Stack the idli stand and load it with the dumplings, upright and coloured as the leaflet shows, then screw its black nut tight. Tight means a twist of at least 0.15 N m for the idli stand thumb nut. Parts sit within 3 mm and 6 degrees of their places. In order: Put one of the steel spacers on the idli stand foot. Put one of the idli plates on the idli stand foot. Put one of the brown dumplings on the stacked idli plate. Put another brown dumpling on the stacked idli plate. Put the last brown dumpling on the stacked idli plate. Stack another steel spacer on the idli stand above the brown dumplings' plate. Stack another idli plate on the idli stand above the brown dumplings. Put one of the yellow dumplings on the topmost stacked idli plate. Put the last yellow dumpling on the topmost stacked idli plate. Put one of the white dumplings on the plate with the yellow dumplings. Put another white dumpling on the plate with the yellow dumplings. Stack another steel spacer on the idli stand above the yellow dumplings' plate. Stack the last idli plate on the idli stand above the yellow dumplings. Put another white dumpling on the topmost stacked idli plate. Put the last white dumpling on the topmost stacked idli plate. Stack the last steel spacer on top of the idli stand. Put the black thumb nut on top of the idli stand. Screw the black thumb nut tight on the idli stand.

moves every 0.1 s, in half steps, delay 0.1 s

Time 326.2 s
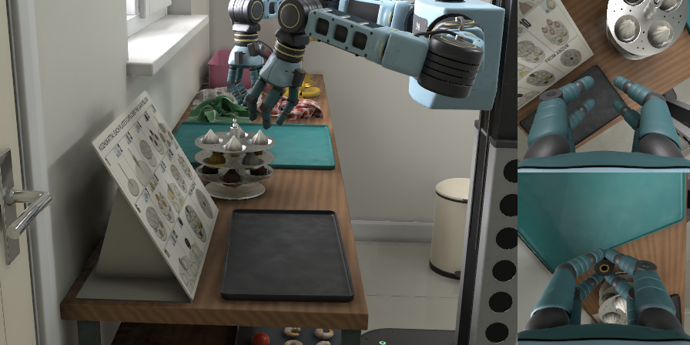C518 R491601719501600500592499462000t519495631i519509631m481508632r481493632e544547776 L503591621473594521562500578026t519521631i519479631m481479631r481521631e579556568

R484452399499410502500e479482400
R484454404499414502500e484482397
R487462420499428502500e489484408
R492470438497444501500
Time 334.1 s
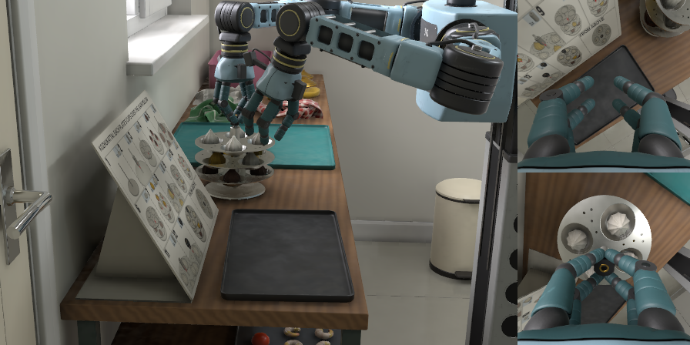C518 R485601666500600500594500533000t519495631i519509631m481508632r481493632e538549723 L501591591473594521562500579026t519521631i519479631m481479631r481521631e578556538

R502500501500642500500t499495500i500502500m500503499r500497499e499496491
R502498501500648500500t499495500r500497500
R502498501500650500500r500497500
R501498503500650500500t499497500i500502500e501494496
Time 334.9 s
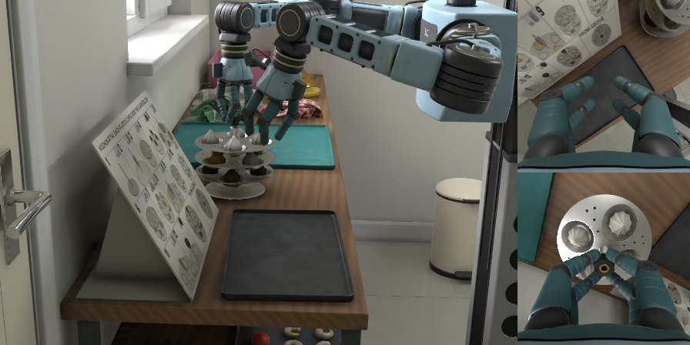C518 R485601667500600500536500407006t518488631i519511631m481511631r481488631e538548722 L501591591473594521562500579026t519521631i519479631m481479631r481521631e578556538

R502498501500652500500t500508496i500488495m500487494r500513495
R502498501500652500500t500511496i500485493m500483493r500517493e503492497
R501498503500650500500t500510496i500485493m500484493
R501498503499650502500t500508497i500487494m500486494
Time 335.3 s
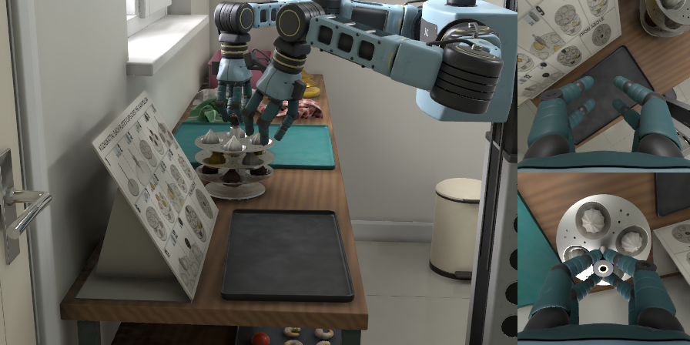C518 R485601666500600501457501410000t519491630i519507630m481508630r481491630e538548722 L501591591473594521562500579026t519521631i519479631m481479631r481521631e578555538

R501498503499650502500t500506498i500490495m500489495r500512495
R503498503499652502500t500504498i500493496m500492496r500509496e499496497
R503498503500652500500t500503499i500495498m500494497r500507497
R503498503500652500500t499501500i500497499m500496498r500505498
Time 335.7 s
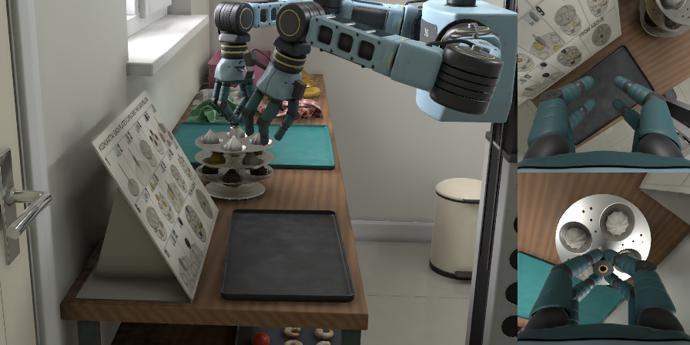C518 R485601666500600500409500459000t519491630i519507630m481508630r481491630e538547722 L501591591473594521562500579026t519521631i519479631m481479631r481521631e578556538

R504498501500650500500i500498499m500497499r500504499e501494496
R504498501499650502500t499501500m500497499
R504498501499650502500t500501500i500499499m500498499r500503499e501486496
R502498501499650502500t499500500m500498499
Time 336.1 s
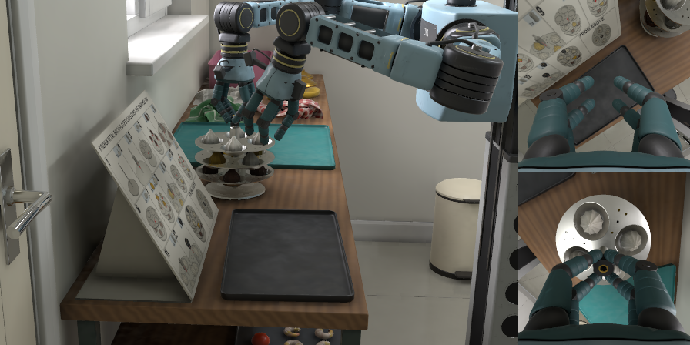C518 R485601667500600500411500546001t519491630i519508630m481509631r481490631e538546722 L501591591473594521562500579026t519521631i519479631m481479631r481521631e578555538

R502498501500650500500i500499500m500499499r500502499
R501498503500652500500t500499500i500499500
R501498503500652500500i500500501r500501500e502490494
R501498503500652500500t500497501i500502500m500501500r500498500
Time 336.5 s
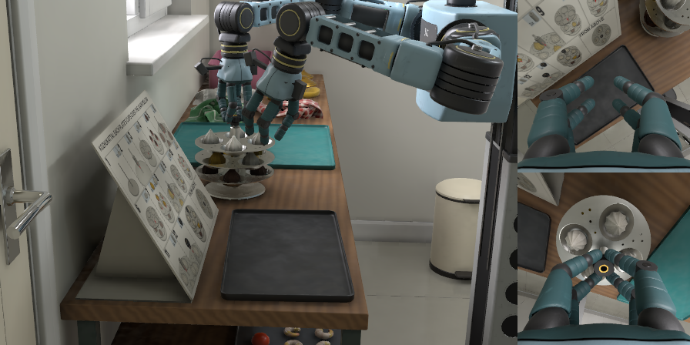C518 R485601667500600500472500596002t519490630i519509631m481510631r481490631e538544722 L501591591473594521562500579026t519521631i519479631m481479631r481521631e578556538

R502498501499644502500t500493500i500507500m500506500r500494500
R502498501499606502500t500491501i500510500m500509500r500491500
R501498503500562500500t500492500i500510500m500509500r500491500
Ri500509500m500508500r500493500
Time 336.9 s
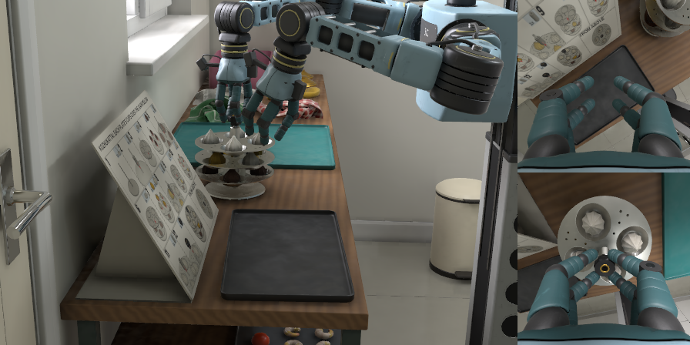C518 R485601666500600500536500593012t519485631i519513631m481514631r481486631e538543722 L501591591473594521562500579026t519521631i519479631m481479631r481521631e578556538

Ri500504500m500503500r500497500
R504500501i500501500
hold
R504500501499494502500
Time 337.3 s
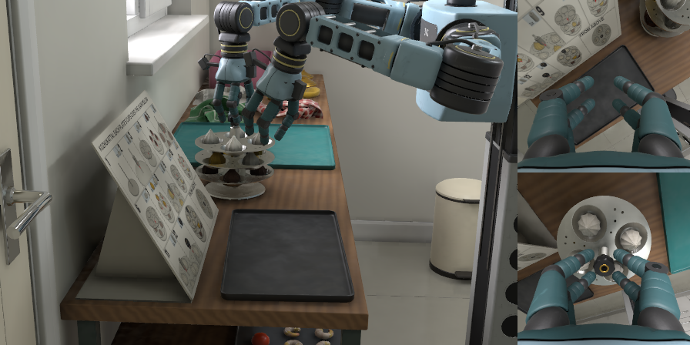C518 R485601666500600500547500588024t519480631i519521631m481520631r481480631e538543722 L501591591473594521562500579026t519521631i519479631m481479631r481521631e578556538

R503500503499458502500m500499500
R503498503500416500500
R503498503500382500500e499506497
R504498501500364500500
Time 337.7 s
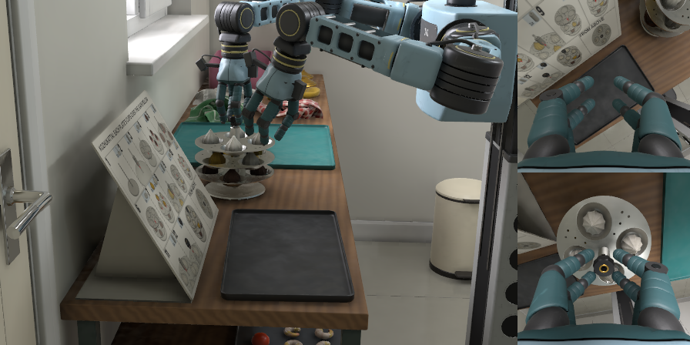C518 R485601667500600500531500595024t519480631i519520631m481520631r481480631e538543722 L501591591473594521562500579026t519521631i519479631m481479631r481521631e578556538

R504500501500358500500
R504500501500356500500
R503500503500356500500e499508497
R503500503500354500500
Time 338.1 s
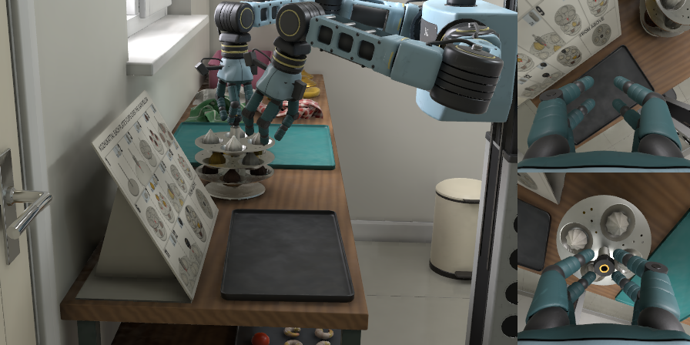C518 R485601666500600500451500587024t519480631i519520631m481520631r481480631e538545722 L501591591473594521562500579026t519521631i519479631m481479631r481521631e578555538

R503498503500354500500
R504498501500354500500
R504498501500356500500e501504498
R504500501498356499500
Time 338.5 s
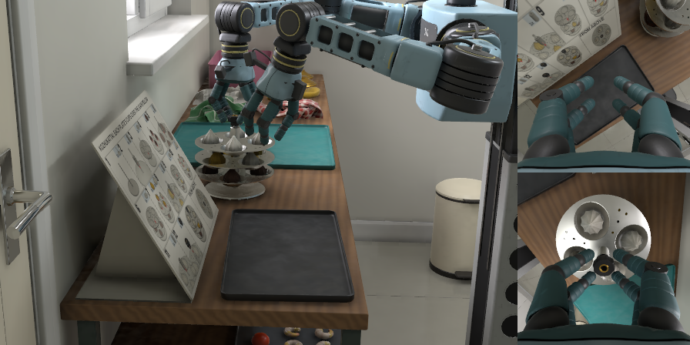C518 R485601667500600500404500527024t519480631i519520631m481520631r481480631e538546722 L501591591473594521562500579026t519521631i519479631m481479631r481521631e578555538

R501500503498356499500
R501500503500356500500
R501500503500356500500e499506496
R503498503500354500500
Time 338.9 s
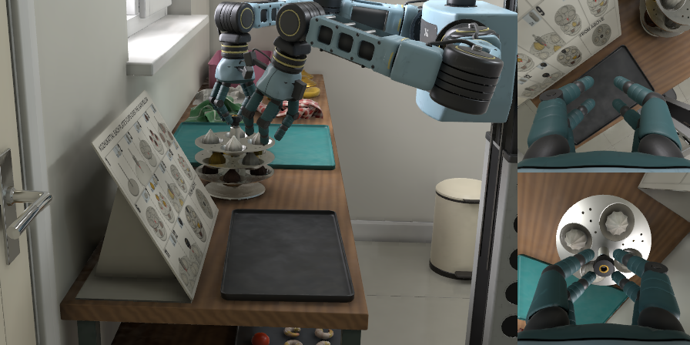C518 R485601667500600500412500453024t519480631i519520631m481520631r481480631e538547723 L501591591473594521562500579026t519521631i519479631m481479631r481521631e578556538

R504498501500354500500
R504498501500354500500
R502500501500356500500e501504496
R501500503500356500500
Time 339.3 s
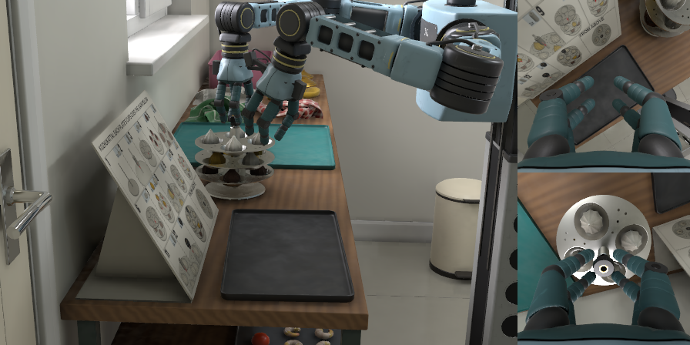C518 R485601666500600500471500404024t519480631i519520631m481520631r481480631e538548723 L501591591473594521562500579026t519521631i519479631m481479631r481521631e578555538

R501498503500356500500
R504498501500354500500
R504498501500354500500e499504496
R504498501500356500500
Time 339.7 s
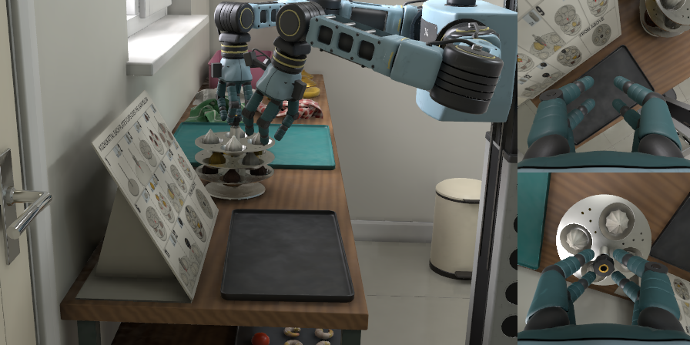C518 R485601667500600500537500407024t519480631i519520631m481520631r481480631e538549723 L501591591473594521562500579026t519521631i519479631m481479631r481521631e578555538

R503500503499356502500
R503500503499356502500e500500500
R503500503499354502500
R501498503500354500500t500504500i500495500m500496500r500504500
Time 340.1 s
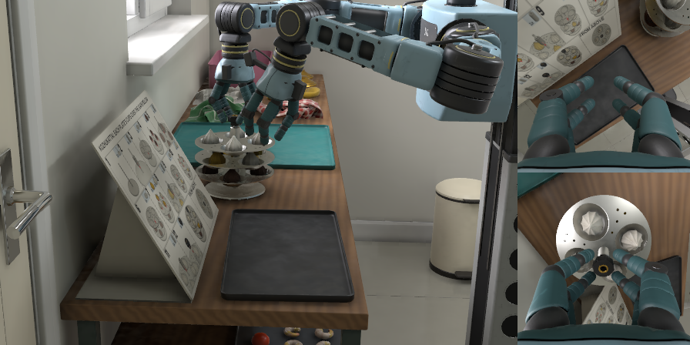C518 R485601667500600500595500468024t519480631i519520631m481520631r481480631e538549723 L501591591473594521562500579026t519521631i519479631m481479631r481521631e578555538

R501498503500356500500i500491500
R502498501500362500500t500504500i500496500
R504498501500398500500t500504500i500496500m500496500r500504500e499500496
Rt500504500i500497500m500496500r500504500
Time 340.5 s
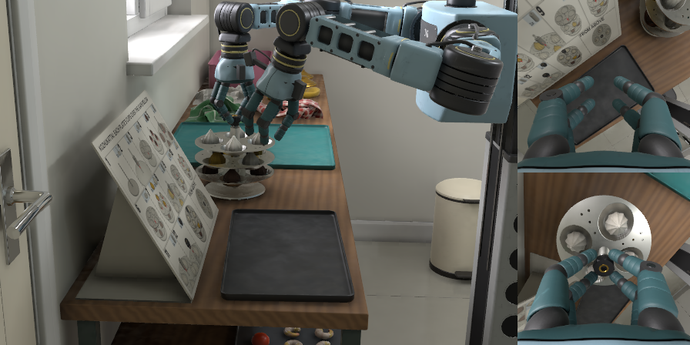C518 R485601666500600500591500542014t519484631i519515631m481516631r481484631e537550723 L501591591473594521562500579026t519521631i519479631m481479631r481521631e578556538

R503500503499474502500t500504500i500501500m500496500r500504500
Rt500501500i500499500m500499500r500501500
Rt500510496i500485494m500485494r500515494
Rt500515493i500476489m500477489r500522489
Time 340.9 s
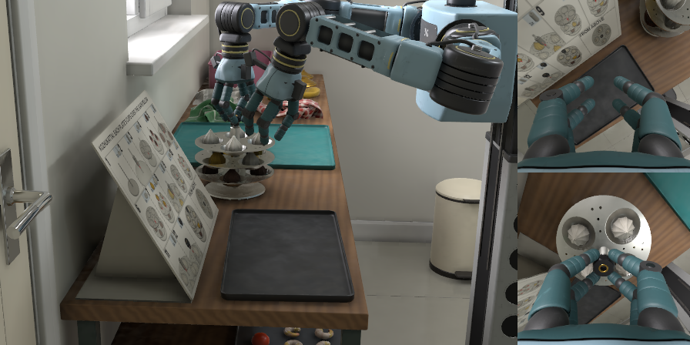C518 R485601667500600500582500558010t519487631i519514631m481513631r481487631e538549723 L501591591473594521562500579026t519521631i519479631m481479631r481521631e578556538

R502498501500508500500t500512494i500481491m500481491r500518491
R502498501500544500500t499511495i500482490m500483491r500518491
R502496501500584500500i500482491m500483491
R502496501500618500500
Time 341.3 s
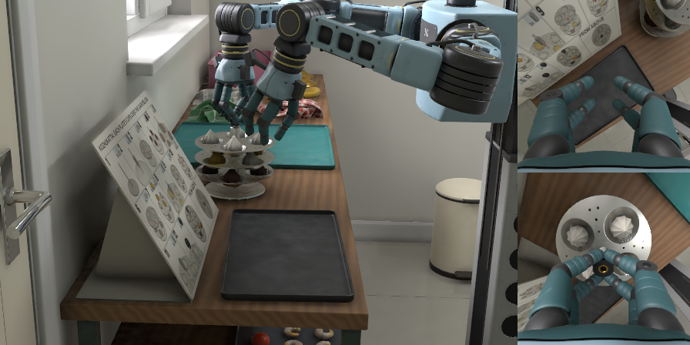C518 R485601667500600500587500549000t519493628i519507629m481507629r481492629e537550723 L501591591473594521562500579026t519521631i519479631m481479631r481521631e578556538

R502496501500636500500e500496494
R502498501500642500500i500482490r500518491
R501498503500644500500t499509496i500483491m500484492r500516492
R501498503500644500500t499508497i500485492m500486493r500514493e503490497
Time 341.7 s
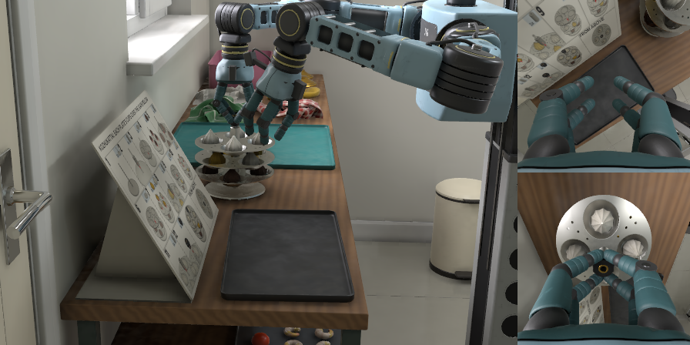C518 R485601666500600500598500481000t519493629i519507629m481507629r481492629e537549723 L501591591473594521562500579026t519521631i519479631m481479631r481521631e578555538

R503498503500644500500t499507497i500487493m500487494r500513494
R503498503500646500500t499506498i500488495m500489495r500511495
R503498503500646500500t499505498i500489495m500490495r500510495
R503498503500646500500t499504498i500490496m500491496r500509496
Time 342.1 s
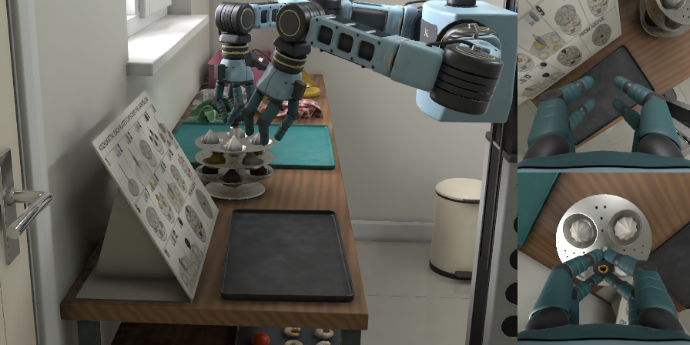C518 R485601666500600500565500424000t519493629i519507629m481508629r481492629e538548723 L501591591473594521562500579026t519521631i519479631m481479631r481521631e578556538

R503498503500646500500t499504499i500492497m500492497r500508497e498498493
R503498503500644500500t499503499i500493497m500494497r500506497
R503498503500644500500i500494497m500494498r500506498
R503498503500644500500t499502499i500495498m500495498r500504498e501494496
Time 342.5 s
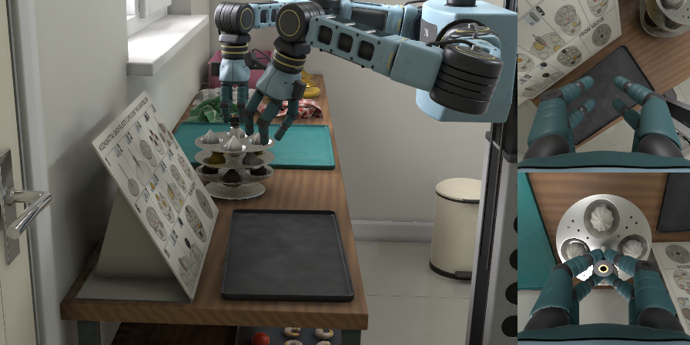C518 R485601666500600500483500401000t519492630i519508630m481508630r481492630e538548723 L501591591473594521562500579026t519521631i519479631m481479631r481521631e578556538

R503498503500646500500t499501500i500497499m500497499r500503499
R504498501500646500500t499500500i500498499m500498499r500502499
R504498501499646502500m500499500r500501500e499494496
R504500501499644502500t500499501i500499500
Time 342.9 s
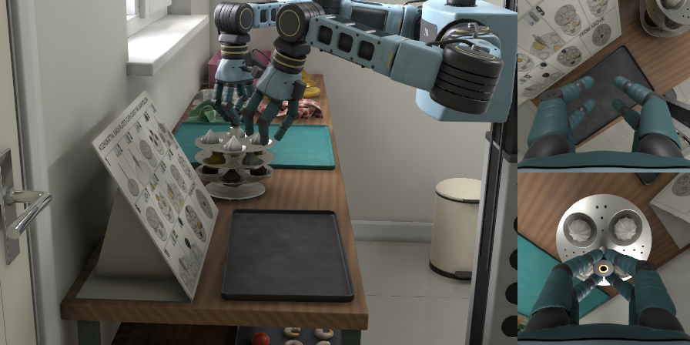C518 R485601667501600500419501442001t519492630i519509630m481509630r481491630e538547722 L501591591473594521562500579026t519521631i519479631m481479631r481521631e578555538

R504500501499644502500m500499500r500500501
R504500501500644500500m500499500e503490497
R504500501500646500500i500499500
R504500501500646500500i500500499
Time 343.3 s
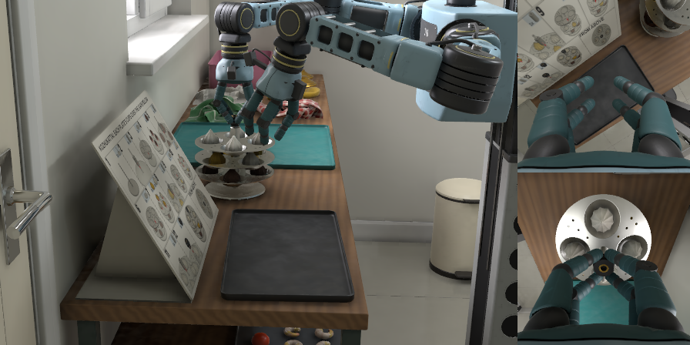C518 R485601667500600500401500515002t519491631i519509631m481510631r481491631e538546722 L501591591473594521562500579026t519521631i519479631m481479631r481521631e578556538

R503500503500646500500t499499500
R504500501500644500500m500499500
R503500503499644502500i500500501r500499500e501490498
R504500501499644502500i500500501
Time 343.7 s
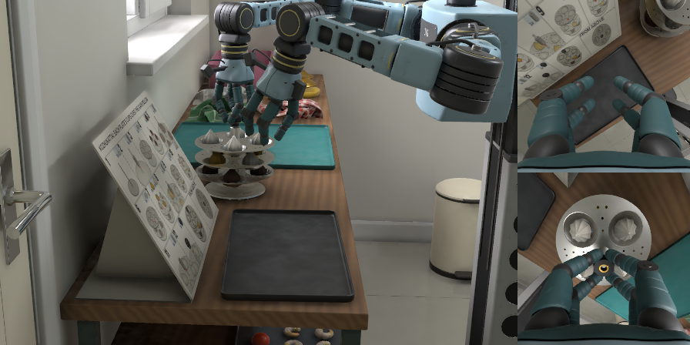C518 R485601667501600500433500574002t519491630i519510630m481510631r481491631e538545722 L501591591473594521562500579026t519521631i519479631m481479631r481521631e578556538

R504500501499646502500m500500499
R504500501500646500500t500496501i500503500m500502500r500497500
R504500501500638500500t500492500i500507500m500507500r500493500e501492492
R504500501500602500500t499490501i500510501m500509501r500490501
